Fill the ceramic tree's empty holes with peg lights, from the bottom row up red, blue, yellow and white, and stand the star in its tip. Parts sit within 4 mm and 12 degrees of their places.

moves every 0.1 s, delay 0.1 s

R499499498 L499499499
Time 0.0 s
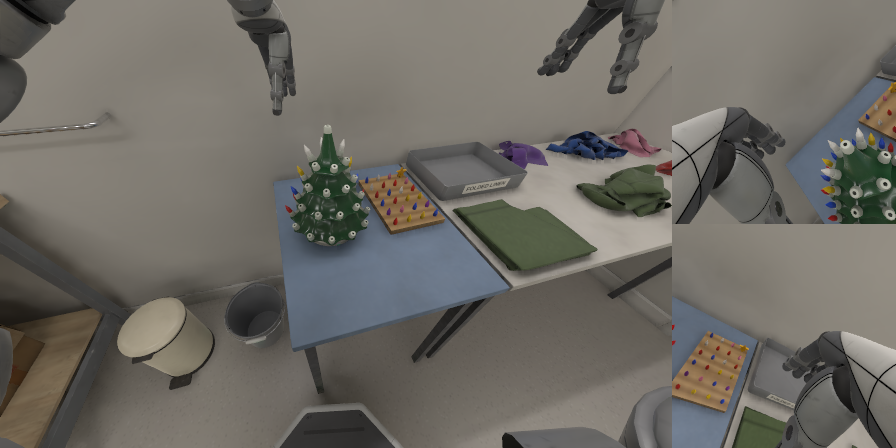C544 R597519354500600500496500600104t509490633i525612635m507613635r489613631e643527280 L476532372500600500504500400104t509510633i525388635m506387635r489387631e400509314 E497544

hold
Rr500489501
Rr499455493
Ri501500500r499437468
Rr500446443
Rr501475449
Rr501495472
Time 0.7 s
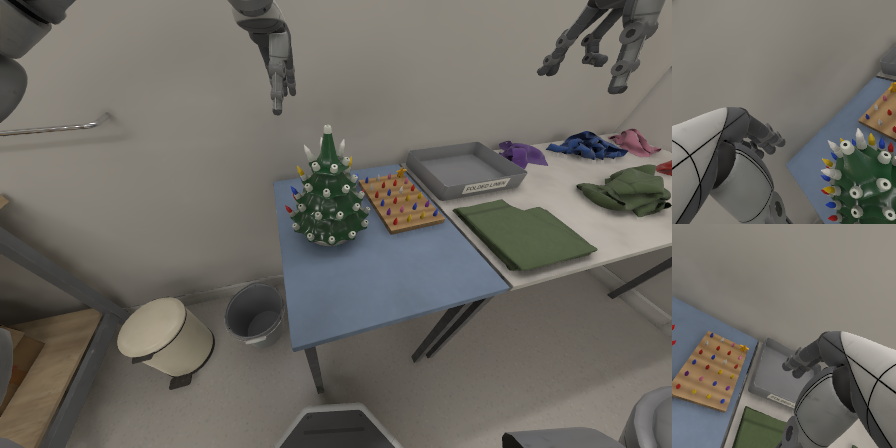C544 R597519354500600500496500600104t509490633i526612635m507613635r488548600e643527280 L476532372500600500504500400104t509510633i525388635m506387635r489387631e400509314 E497544

hold
hold
R499496499 L499496498
R499489499e498492504 L499489498e501492501
R498481499e499483503 L499482499e500484501
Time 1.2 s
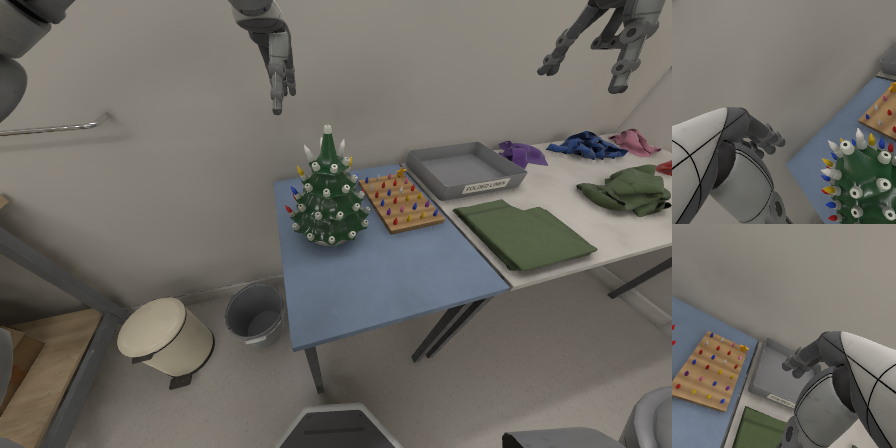C544 R597519354500600500496500600104t509490633i526612635m507613635r489543572e643527280 L476531372500600500504500400104t509510633i525388635m506387635r489387631e401508314 E497544

R498478498e500479501 L498480498e500480501
R499482498e500483501 L498483498e500484501
R499490498e500491502 L499489499e502491502
hold
L499500499
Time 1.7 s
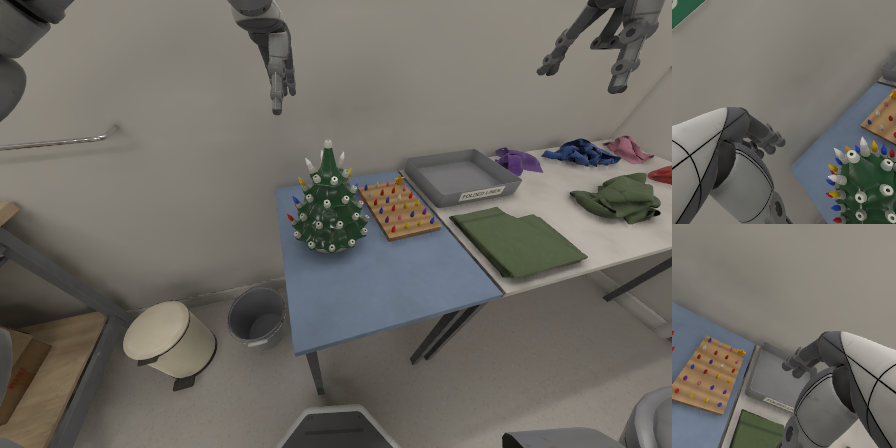C544 R597519354500600500496500600104t509490633i526612635m507613635r489543572e643528280 L476532372500600500504500400104t509510633i525388635m506387635r489387631e401509314 E497544

hold
hold
hold
B498499504
B494495514
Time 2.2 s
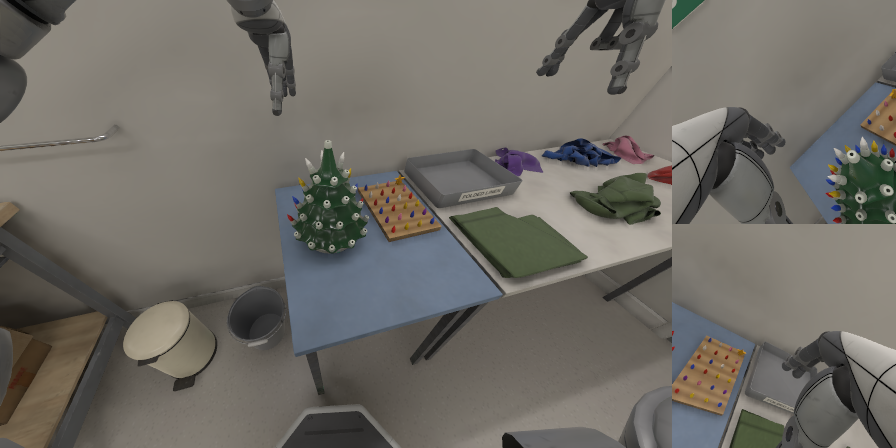C544 R597519354500600500496500600104t509490633i526612635m507613635r489543572e643528280 L476532371500600500504500400104t509510633i525388635m506387635r489387631e400509314 E497544

B488490527
B482485540
B477481551
B473477560
B470474567
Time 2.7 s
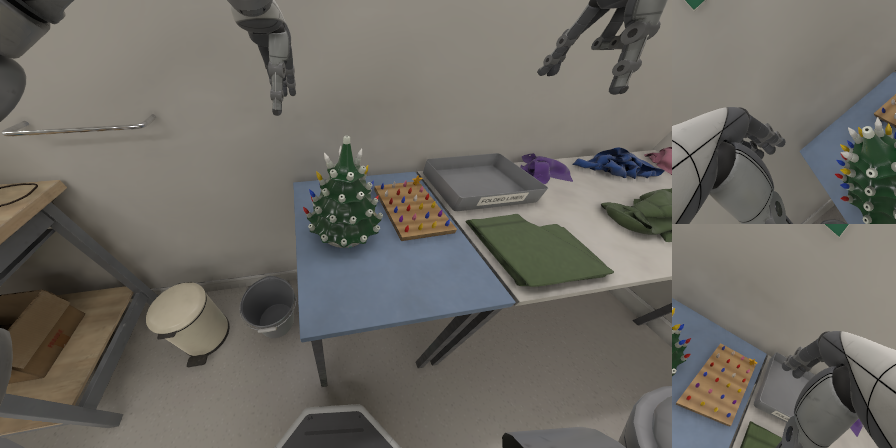C545 R597519353500600500496500600104t509490633i526612635m507613635r489543572e643527279 L476532371500600500504500400104t509510633i525388635m506387635r489387631e401508313 E497544

B468472572
B468472574
B469472573
B470473569
B473476562
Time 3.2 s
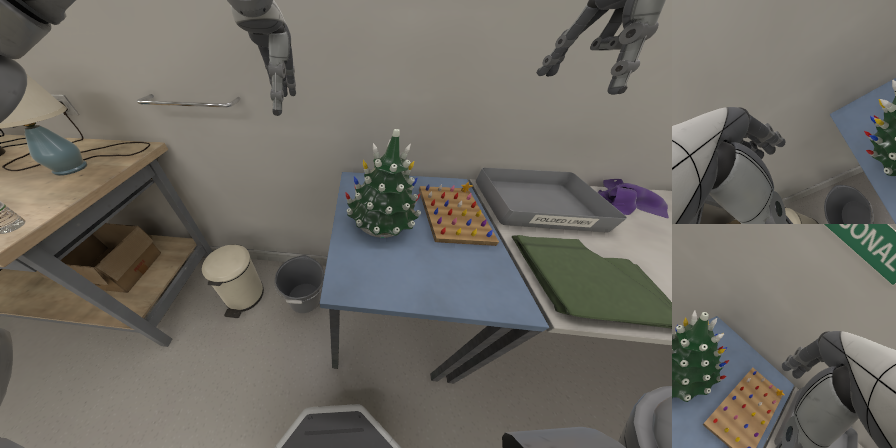C544 R597519354500600500496500600104t509490633i526612635m507613635r489543572e643528280 L476532371500600500504500400104t509510633i525388635m506387635r489387631e401509314 E497544

B476480554
B481484544
B486489531
B492493518
hold
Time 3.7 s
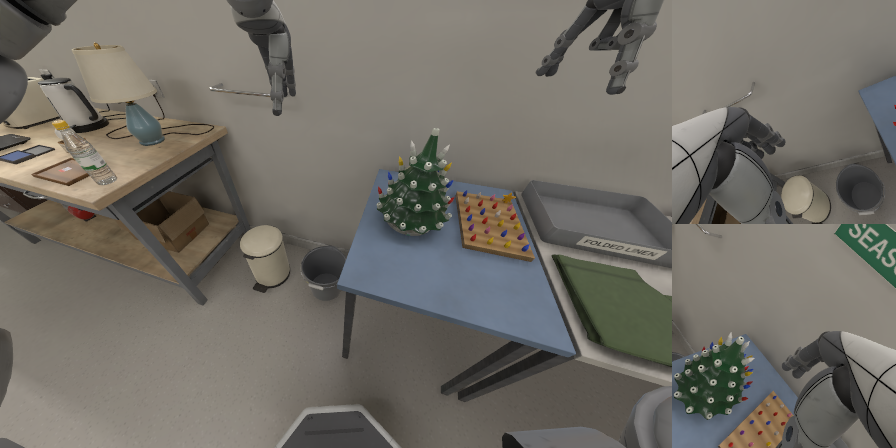C544 R597519354500600500496500600104t509490633i526612635m507613635r489543572e643528281 L476532372500600500504500400104t509510633i525388635m506387635r489387631e400509314 E497544

hold
hold
hold
hold
hold
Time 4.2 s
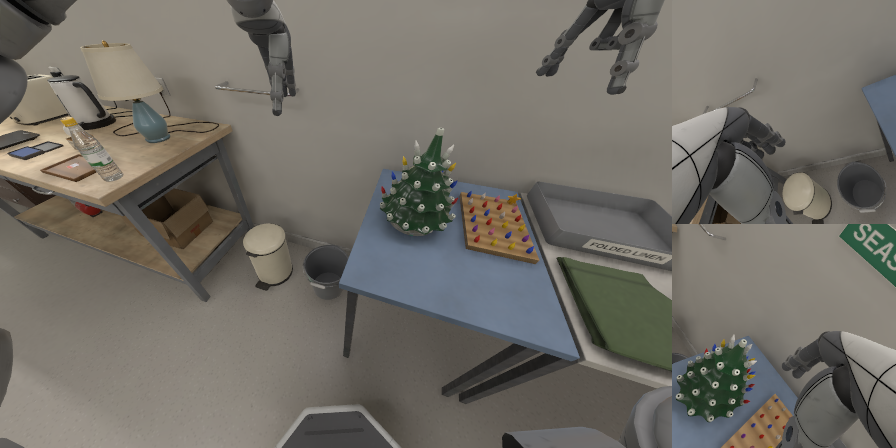C545 R597519354500600500496500600104t509490633i526612635m507613635r489543572e643527280 L476532371500600500504500400104t509510633i525388635m506387635r489387631e400509313 E497544

hold
R499499500
hold
hold
E494498
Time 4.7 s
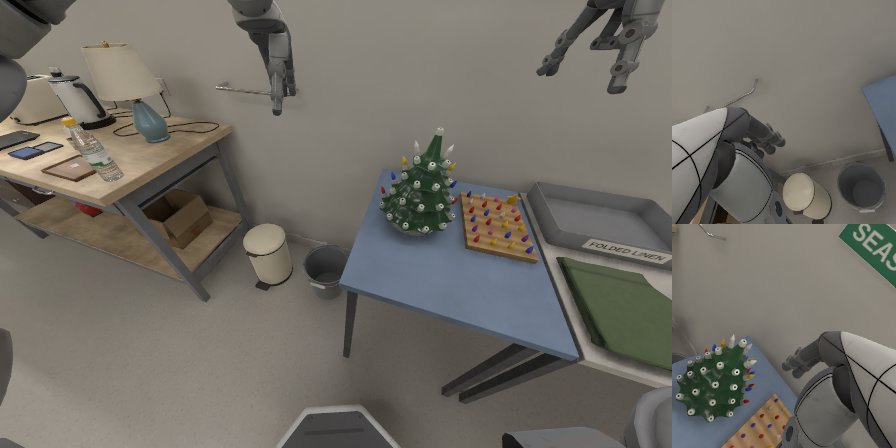C544 R597519354500600500496500600104t509490633i526612635m507613635r489543572e643528280 L476532371500600500504500400104t509510633i525388635m506387635r489387631e400509314 E497544

E473491
E441481
E411471
E394466
E397466
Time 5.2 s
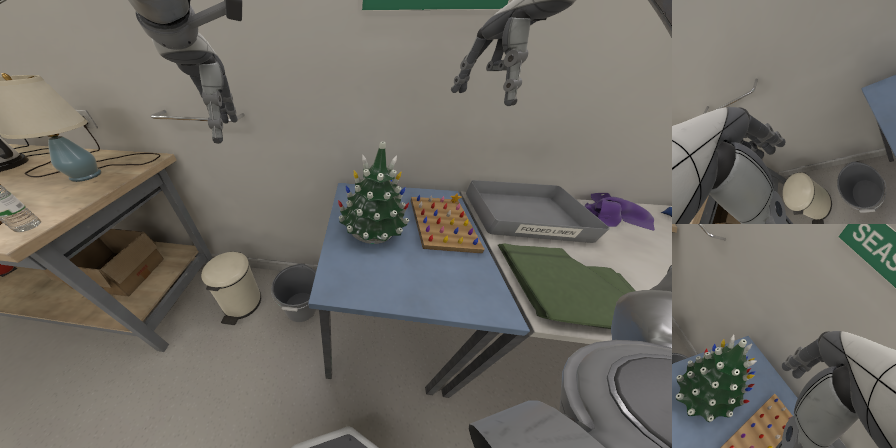C540 R561521374500600500470500595104t509490633i526612635m507613635r489543572e625529314 L440534359500600500530500405104t509510633i525388635m506387635r489387631e382510284 E482539

E420474
hold
hold
hold
hold
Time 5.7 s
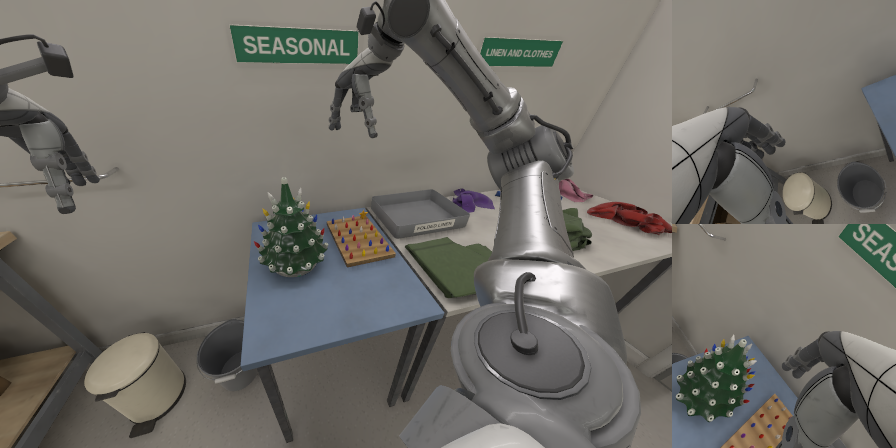C533 R509523385500600500440500580104t509490633i526612635m507613635r489543572e589532350 L400536331500600500560500420104t509510633i525388635m506387635r489387631e370513240 E463533

hold
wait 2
R501504502t501505501i500497501m500497500e504498497
R502511506500501500500t501508501i500493501m500494500e510497493
R504520513500503500500t502510500i500490500m500491500e512502493
R505529521500504500500t502510500i500490500m500490500
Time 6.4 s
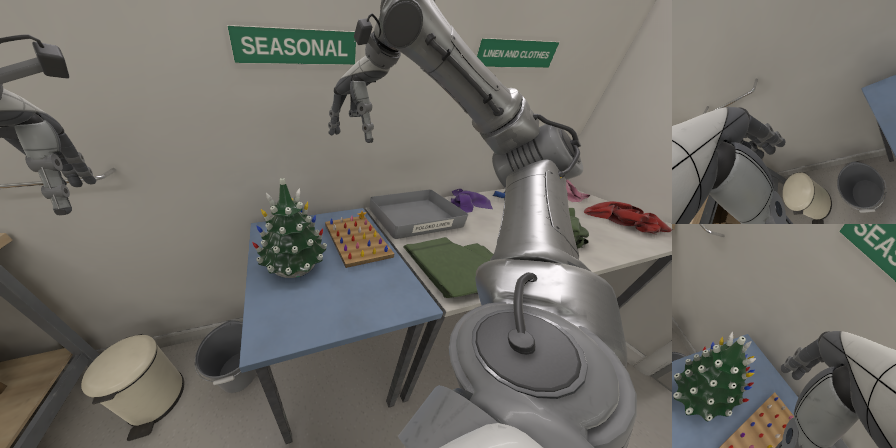C533 R509527387500600500441500581095t510496634i526606636m506608635r489543572e591531348 L399536330500600500560500420104t509510633i525388635m506387635r489387631e370513240 E463533

R506537526501504500500t502510500i500491499m500489500
R506540528501504500500t502510500i500491500m500489500e508518499
R506541528501504500500t502510500i500490500m500489500e505519501
R505540528501504500500t502511500i500490500m500489500e504518501
R505540528501504500500t502510500i500489500m500489500e502518502
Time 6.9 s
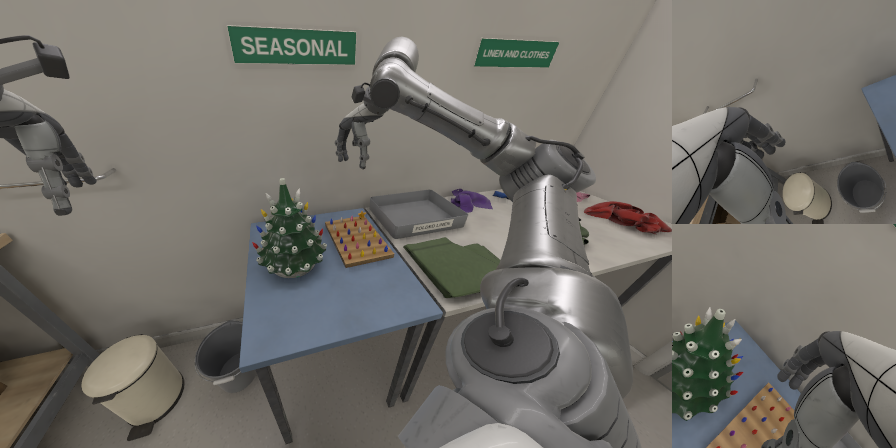C533 R512549403500600499447501585063t512512634i526591636m506591635r489543572e597538346 L399536330500600500560500420104t509510633i525388635m506387635r489387631e370513240 E463533

R504540528501505500500t502510500i500489500m500489500
R504541529500505500500t501509500i500489500m500489500
R503541530500504500500t501509500i500489500m500489500
R502541530501504500500t501509500i500494500m500495500
R501540529502505500500t500502500i500495500m500495500
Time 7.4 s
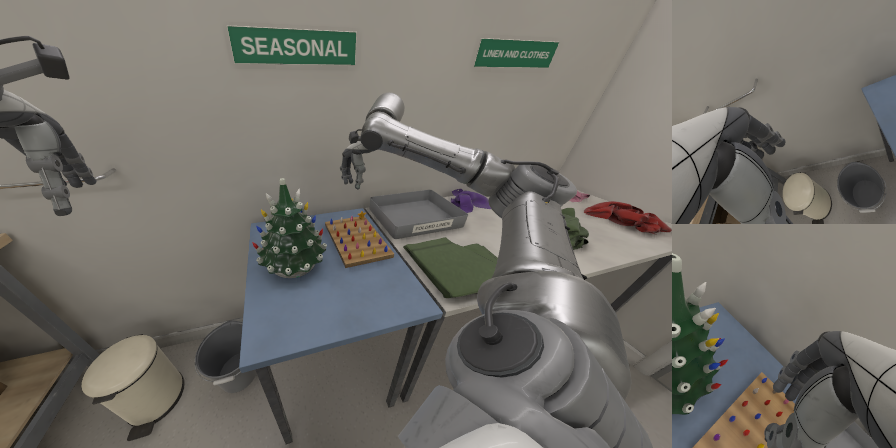C533 R515572420500600499454501589032t515526634i526574636m506574635r489543572e596548348 L399536330500600500560500420104t509510633i525388635m506387635r489387631e370513240 E463533

R500540529501505500500t500502500
R499540530501504500500t500502499i500497499m500497499r500500499
R499540531501504500500t501516496i499491498m500493497r500500497
R498540531501505500500t500501500i500499500m500499500r500500499
R497539530501505500500t500504500i500498500m500498500
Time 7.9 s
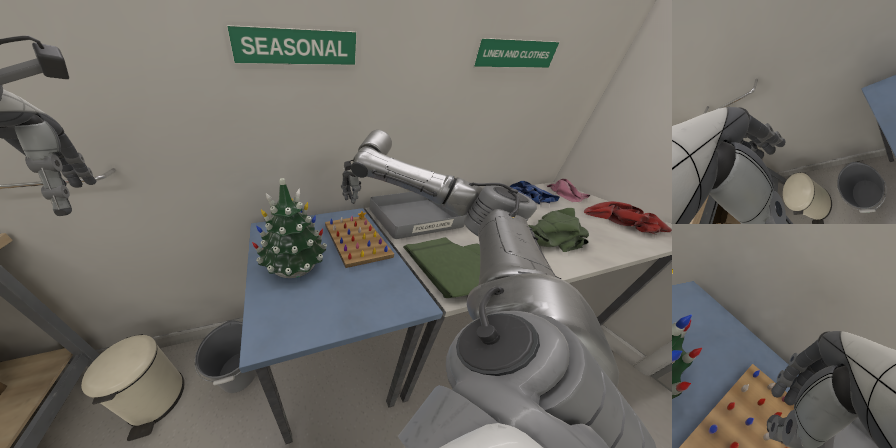C533 R515595437500600499461501592014t516537632i525566634m506568634r489543570e589561353 L399536330500600500560500420104t509510633i525388635m506387635r489387631e370513240 E463533

R496539530502504500500t499493502i500505501m500503502
R496539530502504500500
R496539529501505500500
R496536525501504500500
R497532519502503500500
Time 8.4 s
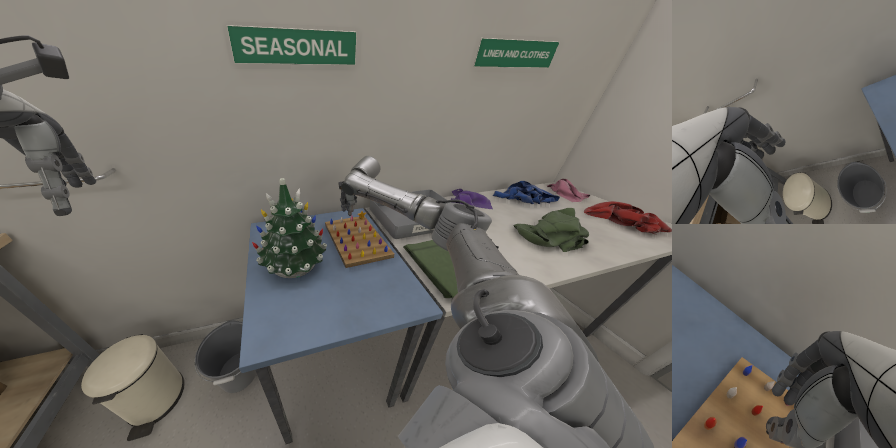C533 R514618454500600498469501595023t515531634i525570635m506570636r489543571e574574357 L399536330500600500560500420104t509510633i525388635m506387635r489387631e370513239 E463533

R498524511
R499515503
R499506500
hold
hold
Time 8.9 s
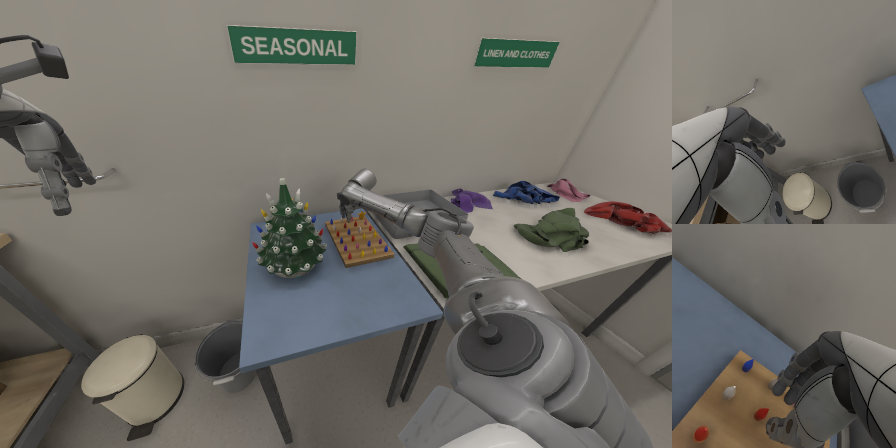C533 R513628459500600500471500596023t515531634i525570635m506570636r489543571e567579358 L399536330500600500560500420104t509510633i525388635m506387635r489387631e370513239 E463533

hold
hold
R500498498
R500497497
R500496497
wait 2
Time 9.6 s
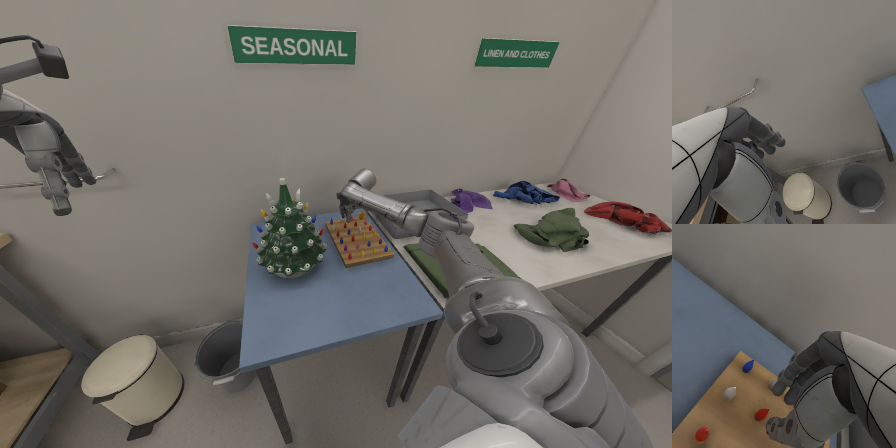C533 R513627459500600500471500596023t515531634i525570635m506570636r489543571e568579358 L399536330500600500560500420104t509510633i525388635m506387635r489387631e370513239 E463533

R499504498e495500502
R499511498t500502500i500498500m500498500
R500515499t501505500i500495500m500495500
R500518499m500494500
R499516499500500500500t501504500i500495500m500494500
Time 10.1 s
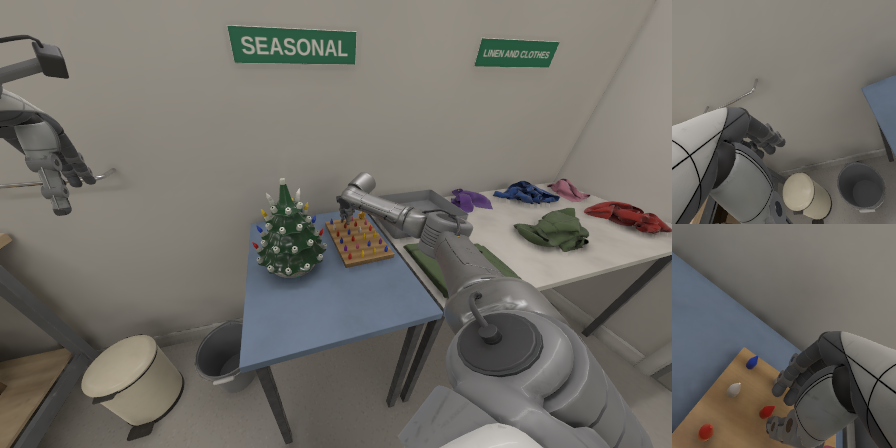C533 R513632459500600500471500596020t516533634i525569636m506568636r489543571e567581358 L399536330500600500560500420104t509510633i525388635m506387635r489387631e370513240 E463533

R499512498t501503501i500495500m500495500
R500505498t500503501i500495500
Rt501504500
Rt500504498i500498499m500497498
Rt501509496i499496498m500495497r500500497
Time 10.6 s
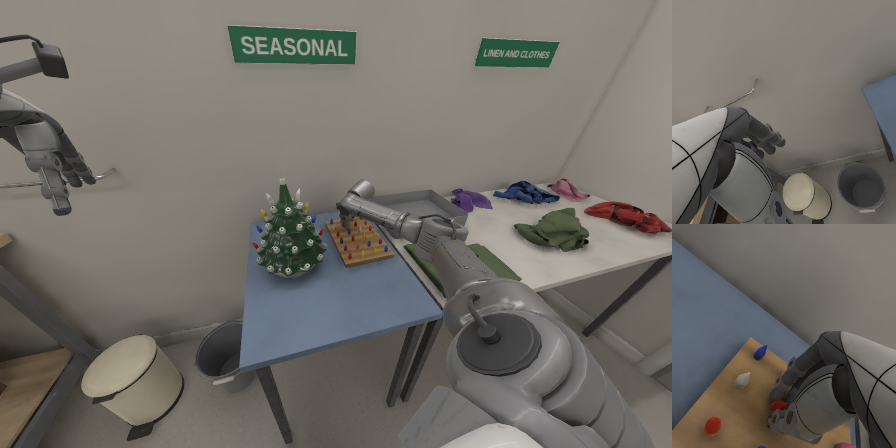C533 R513637459500600500471500596008t516538635i525562636m506561636r489543571e566583357 L399536330500600500560500420104t509510633i525388635m506387635r489387631e370513239 E463533

Rt500507497m500496498
Rt500508497i499495498m500496498r501500497
R500492498t500508498i499494498r500500497
R500483498t500508497m500496498r500500497
R500470495t500508498r500500497
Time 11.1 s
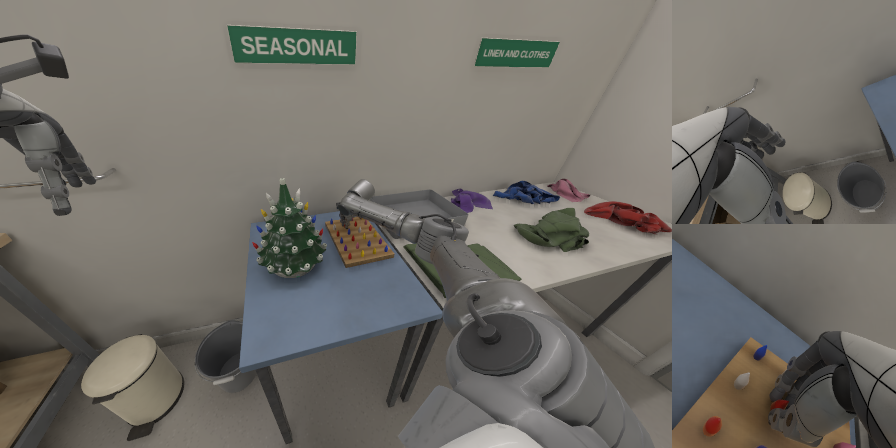C533 R513637459500600500471500596005t517540633i525562635m507560634r489543567e566583357 L399536330500600500560500420104t509510633i525388635m506387635r489387631e370513239 E463533

R500461489500499500500t500509497i499494498r500501497
R498466472500498500500t500510497m500495498r500501497
R497477457500497500500t500511496i499493497r500501497
R498488448500496499500t501513495i498492497m499494497r500501498e537492487
R497494445499496500500t501514495m499493497
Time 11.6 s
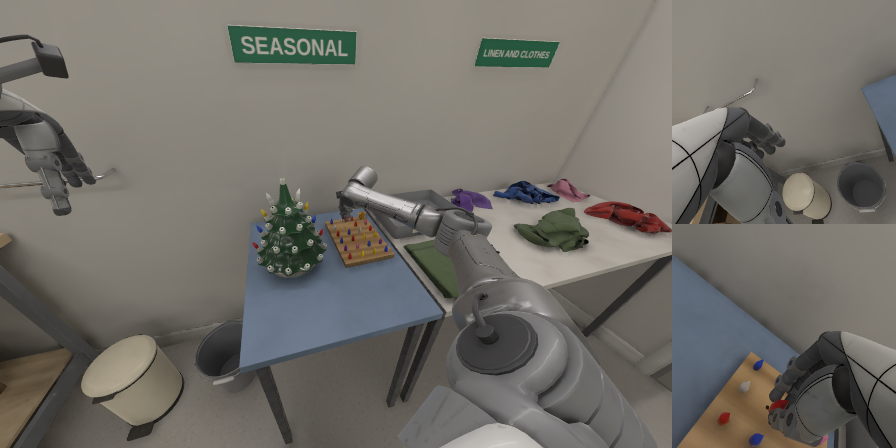C533 R512621448500600501469499595005t517540633i526561635m507560635r489544562e578577355 L399536330500600500560500420104t509510633i525388635m506387635r489387631e370513239 E463533

R496497444499496500500t500513495r500502499
R496497445499495499500t500513496i498491497m500495498
R496497445499495499500t500513496
R496497444499496499500t500513496
R494497445499496499500t500513496
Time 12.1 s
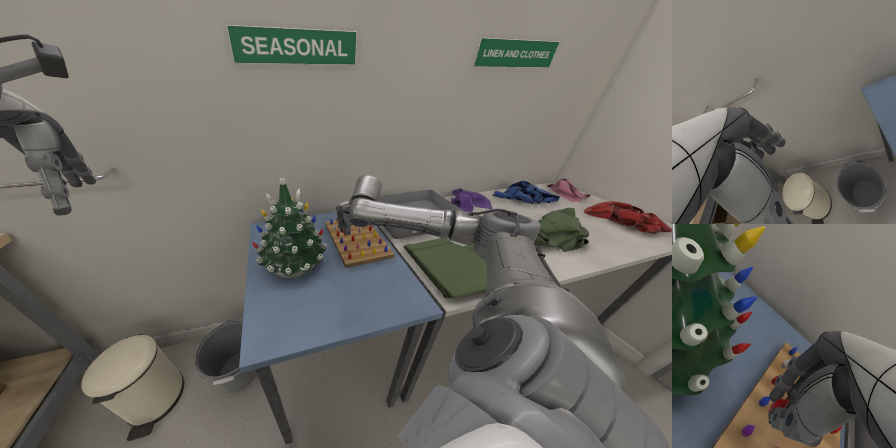C533 R510619419501600502461498592003t517541633i525562635m506558634r489547560e596573347 L399536330500600500560500420104t509510633i525388635m506387635r489387631e370513240 E463533

R491496446500495499500t500512496
R487497446500495498500t500512496
R484497446500496498500t500512496
R479497449501496498500t500512495
R474497451501495497500t500512495e478514512
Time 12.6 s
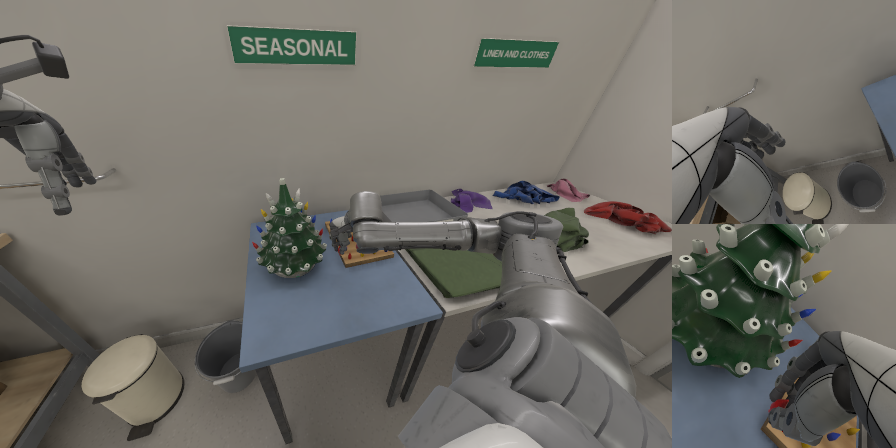C533 R504617390504600504454498589003t517541633i525562635m506558634r489547560e601571343 L399536330500600500560500420104t509510633i525388635m506387635r489387631e370513240 E463533

R467497455501495496500t500512495
R461496460502495496500t499512496
R455496466502495496500t499512496
R452496473502495495500t499512496i498490496
R449496480503495495500t499513496
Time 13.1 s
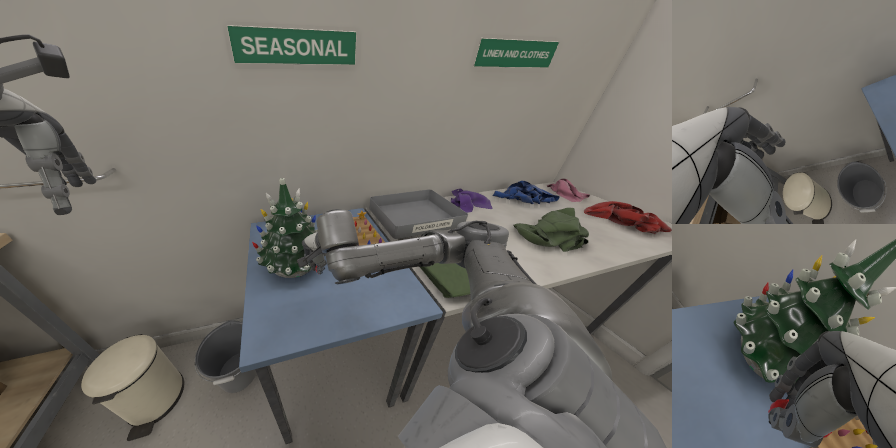C533 R485616368510599509446497584003t517540633i525561635m506558634r489547560e581583352 L399536330500600500560500420104t509510633i525388635m506387635r489387631e370513240 E463533

R447496488504495495500t499513496
R446496497504495494500t499511497i499492497m500497499
R447496506504495494500t499508498i499493498m500498500e441494508
R451497517505496494500t499510497i499492497m500497499e450487506
R456497526505496494500t499512496m500496498
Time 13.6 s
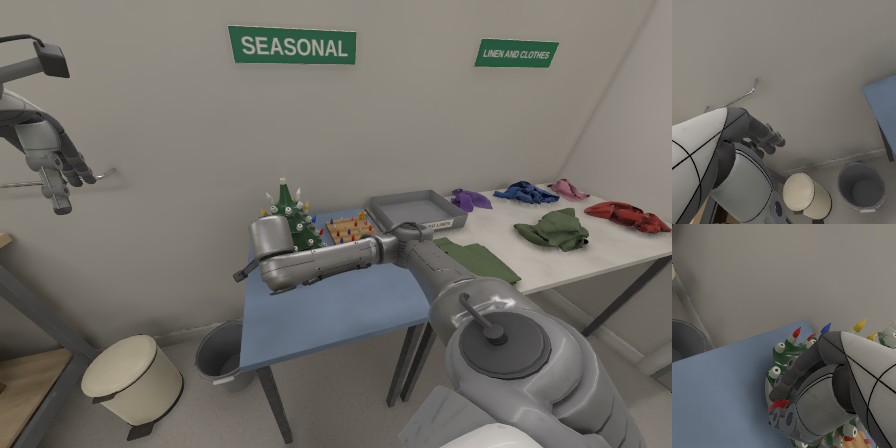C533 R457614364520596517438499579004t517540634i526561635m506559635r489547560e546586360 L399536330500600500560500420104t509510633i525388635m506387635r489387631e370513240 E463533

R460497533504496494500t499513496i498491497
R464498537504496495500t499513496m500495498
R471501536505496496500t499512496
R479505532504497497500t499511496
R490509522503498498500t499509497i498492497m500496498
